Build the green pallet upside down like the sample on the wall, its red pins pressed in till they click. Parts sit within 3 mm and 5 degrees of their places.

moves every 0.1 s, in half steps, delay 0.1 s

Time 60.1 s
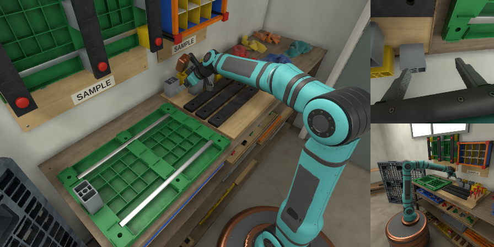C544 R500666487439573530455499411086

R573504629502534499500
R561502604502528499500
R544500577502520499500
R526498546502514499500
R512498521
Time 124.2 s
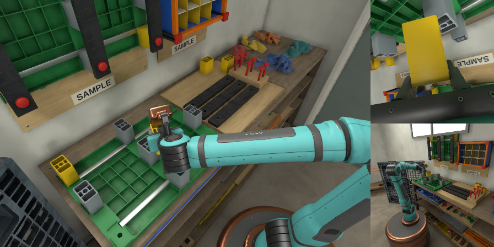C544 R479646386468549581407501463050

R433534347497470501500
R435540349497470501500
R434546351499470502500
R436552353500470500500
R436556353500472500500
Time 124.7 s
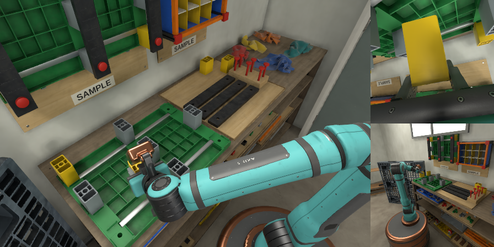C544 R465655353451549572418500443050

R438558357498472499500
R442554366498474499500
R449548381497476500500
R462538408499480501500
R473526437499486501500
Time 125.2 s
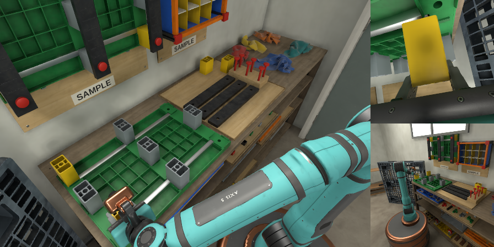C544 R452667325438550561430500429050

R485512464
hold
hold
hold
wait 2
R503498500
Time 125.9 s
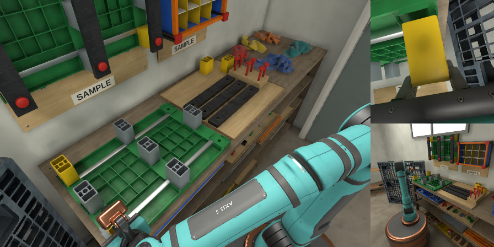C544 R449670318435550558433500426050

R504498502
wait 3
R503498500
R504500502
R504504502501498499500
R504508502
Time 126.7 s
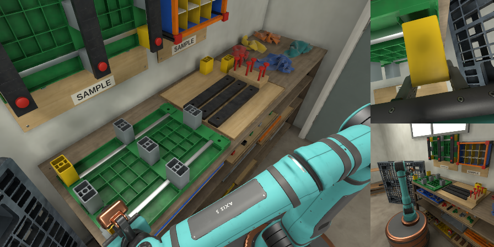C544 R450670319436550558433500426050

R503510500
R503510500
R503510500
R503510500
R503510500
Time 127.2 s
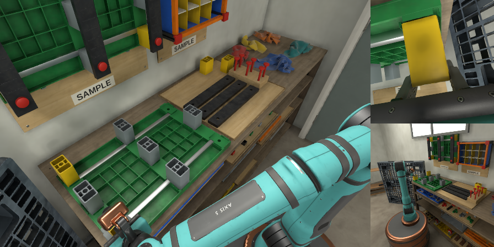C544 R450672319435550558434501425050

hold
hold
hold
R503496500500500500500
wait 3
R503498500500500500510
hold
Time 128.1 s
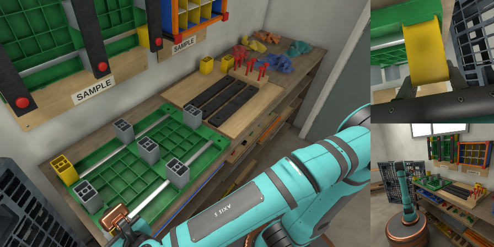C544 R450674319435550558434501425050

hold
hold
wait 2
R501496499
R503484500
R503466500
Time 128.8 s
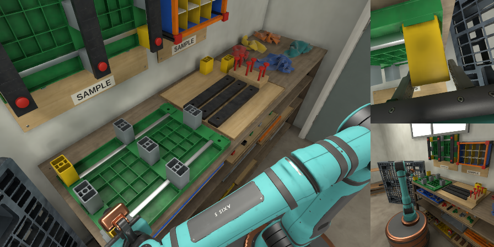C544 R450674319435550558434501425060

R504448504499500501500
R506436510499500501526
R515438532
R529446563
R544458598499500499500
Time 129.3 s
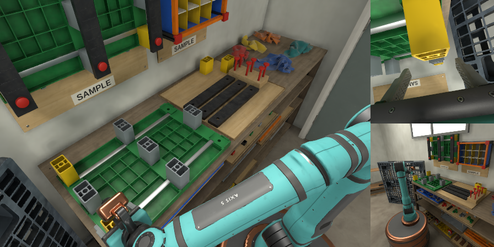C544 R451663322435550557434500425086

R556468627
R563478641497500497500
R567486649497500497500
R568494650497500497500
R568498650497500497500
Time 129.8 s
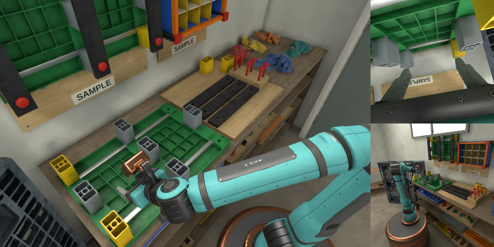C544 R463658351436553556434500425086

R568502648497502497500
R565504642497502497500
R563504639499502496500
R562504637499502496500
R562502637499502496500
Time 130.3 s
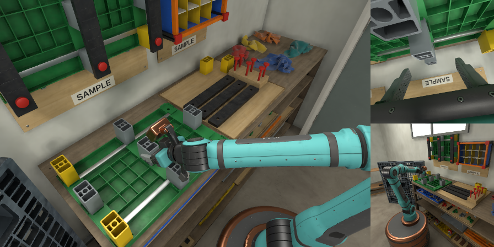C544 R477659382437556555434500425086

R562502637497502497500
R562500637
R562500640499502499500
R562502640500502497500
R561502641499502496500
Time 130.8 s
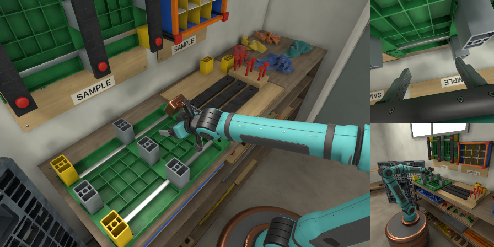C544 R490660412439558554434500425086

R561502641
R564504644
R565506648499500499500
R566506650
R566506653
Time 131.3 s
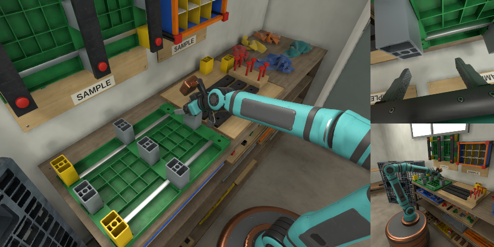C544 R503661443440560553434500425086

R566506653
R565506656
R564506654500502497500
R566506653
R564506651
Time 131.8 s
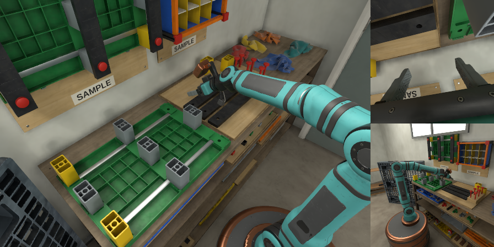C544 R517663476440561553434500425086

R566506653
R565506651500500500500
R566504650
R565504648
R565504648
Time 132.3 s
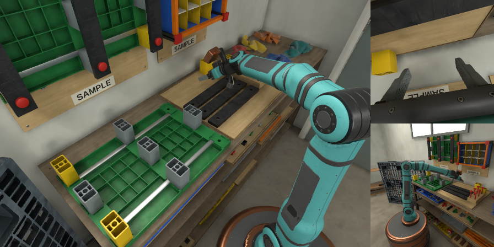C544 R531664509441561552434500425086

R563506650500502497500
R563504650
R561504641
R555502628
R544502600
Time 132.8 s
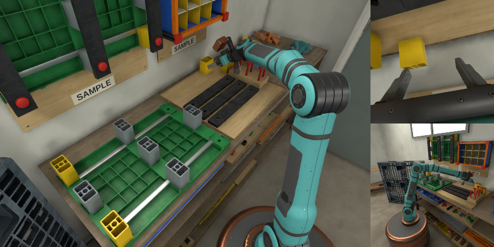C544 R545666542442562552434500425086

R531500571
R520498541
R508496517500500500500
hold
hold
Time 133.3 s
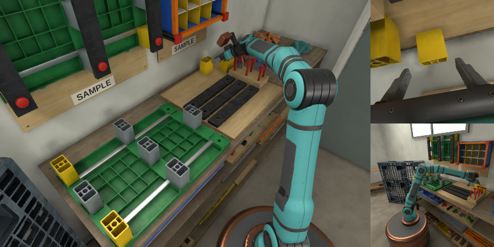C544 R550667555442562552434500425086

R500496497
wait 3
R500496494
hold
hold
R499496496
hold
hold
R493500504
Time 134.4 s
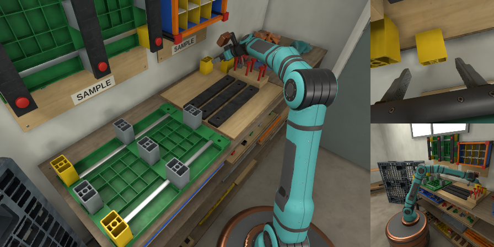C544 R550666554442562552433500425086

R484506512
R470516524
R460522530
R454526536
R451526538
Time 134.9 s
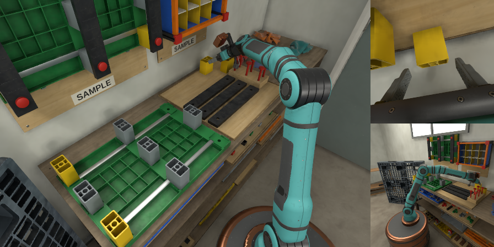C544 R545670559442563552434500425086

R454526538501500501500
R455524537
R463520530
R472514522
hold
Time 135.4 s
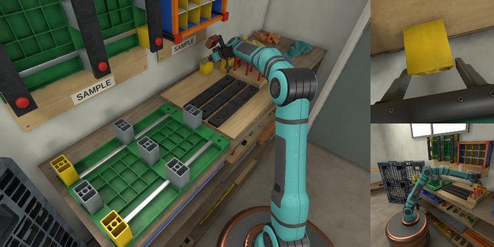C544 R535676567441562552434500425086

R493500504
hold
R499496499500500500483
hold
hold
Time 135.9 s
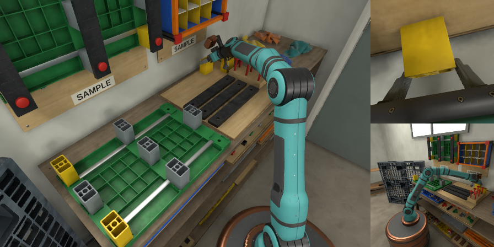C544 R534677568441562552434500425075

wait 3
R500480497
R498464494500502500500
R493456480500508500500
R484462461500516500500
R470476429501528499500
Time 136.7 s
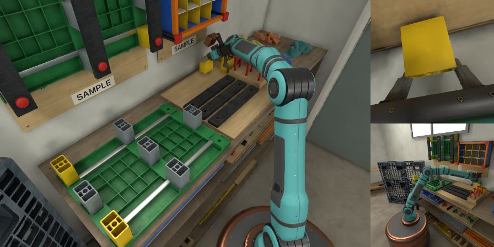C544 R534673568442562553433500426075

R462486406501538499500
R459492398501542499500
R462494405500540500500
R464496414500538500500
R465496421500534500500
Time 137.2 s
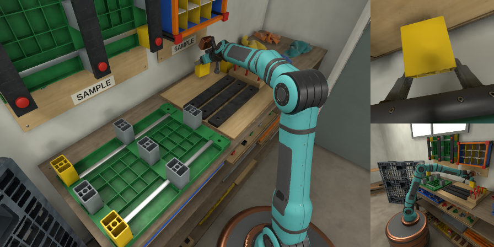C544 R526670550458562566416500446075

R469494425500532500500
R470494429500528500500
R473492431500528500500
R472492429500530500500
R469490426500532500500
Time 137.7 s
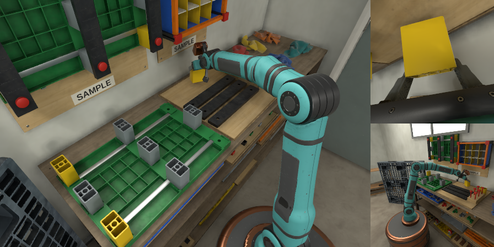C544 R519670534475562574406500467075

R467490421500534500500
R464488419500536500500
R458486402500542500500
R447484382502552500500
R438480367502558500500
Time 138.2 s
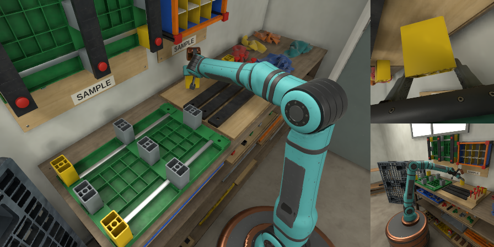C544 R512668517494563578400500492075

R431478362502562500500
R427482364500566500500
R422486366498568500500
R420498377498566501500
R426508394498560501500
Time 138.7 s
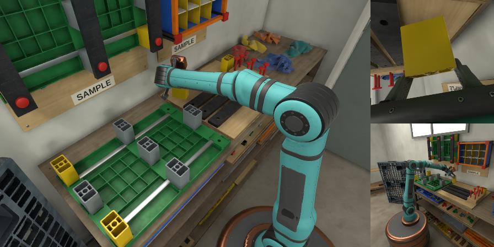C544 R497665489529562573407500538075

R444518419497548499500
R461518444497534499500
R480512467497520500500
hold
R499500496
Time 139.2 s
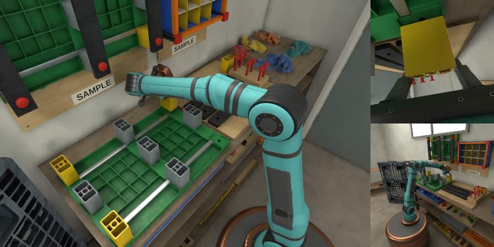C544 R485667472552562559425500566075

hold
hold
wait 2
R504500502
hold
hold
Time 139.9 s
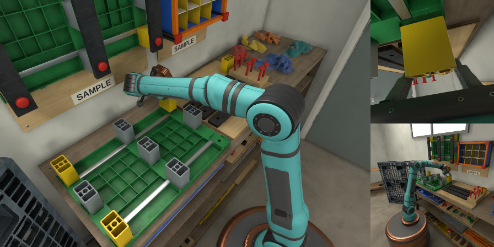C544 R485668472552562558425500567075

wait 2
R503500500
R501504499503498500500
R501508499
R501510499
R501510499
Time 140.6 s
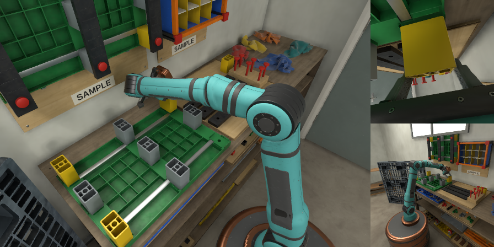C544 R485669472552562559425500566075

R503512500
R502512499
hold
R502502499500500500504
hold
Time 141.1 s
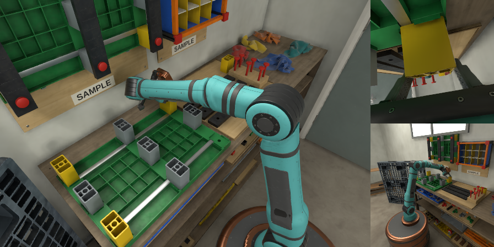C544 R485672472552562559425500566076

hold
hold
hold
R503500500500500500510
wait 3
R502490499
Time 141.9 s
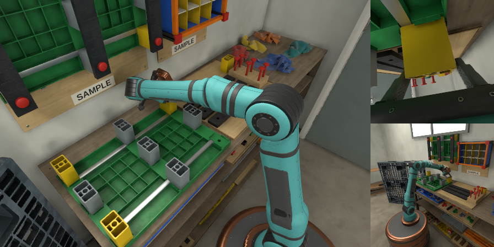C544 R485672472552562559425500566086

R502474499
R506458500
R512448505500498500500
R526450514502496499474
R550466530503492497500
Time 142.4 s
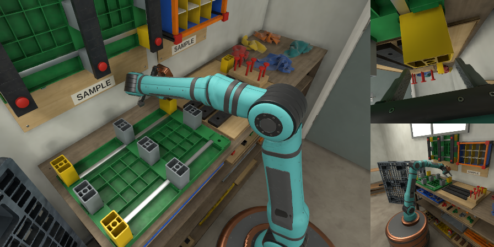C544 R486666472552562560424500566086

R577484550503486497500
R600494572505480496500
R612498592506478498500
R612496606506478498500
R608496615506478498500
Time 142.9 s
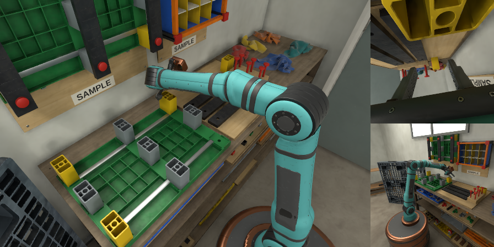C544 R504663486545559567417500556060

R603496621505478497500
R598500625505480497500
R594504629505482497500
R590508631506484499500
R586510634506484499500
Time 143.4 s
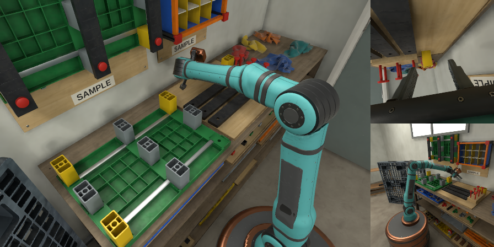C544 R525664513536556575410500543060

R585508635505488497500
R586508635505490498500
R585506636
R585504636506502500500
R585500634506510498500
